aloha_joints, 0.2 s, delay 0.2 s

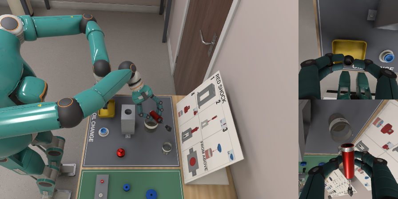R joints 101 15 -86 56 -119 86 -143, 635 -21 141, 51 -36 -78, 80 53 29, 23, tips 0 -20 145, 12 20 146, -12 20 146. L joints 78 46 -69 108 -99 89 -10, 408 100 58, 0 1 -100, 6 -100 -1, 20, tips 0 20 129, 12 -17 131, -12 -18 131. Torso joints 486. Base. Camera 543 -592 972, 7 62 -78, 100 -2 7
[1.354, 0.810, -1.210, 1.881, -1.723, 1.553, -0.176, 0.16, 0.000, 0.020, 0.129, 0.012, -0.017, 0.131, -0.012, -0.018, 0.131, 1.762, 0.266, -1.505, 0.986, -2.075, 1.500, -2.491, 0.18, 0.000, -0.020, 0.145, 0.012, 0.020, 0.146, -0.012, 0.020, 0.146, 0.486, 0.000, 0.000, 0.000]

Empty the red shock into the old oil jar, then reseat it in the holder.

[1.325, 0.789, -1.235, 1.855, -1.764, 1.523, -0.187, 0.05, 0.000, 0.018, 0.128, 0.012, -0.015, 0.130, -0.012, -0.016, 0.130, 1.730, 0.342, -1.426, 1.012, -2.005, 1.455, -2.475, 0.06, 0.000, 0.003, 0.134, 0.012, -0.002, 0.137, -0.012, -0.001, 0.138, 0.486, 0.000, 0.000, 0.000]
